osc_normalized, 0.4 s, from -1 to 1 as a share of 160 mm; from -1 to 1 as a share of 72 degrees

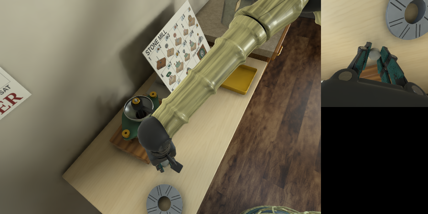R 686 60 55, 0 -1 -100, 50 87 -1, 27. Camera 526 183 675, 41 -41 -82, -80 -58 -12

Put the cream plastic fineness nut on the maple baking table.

[-0.026, 0.008, -0.216, -0.003, -0.002, -0.005, 0.61]
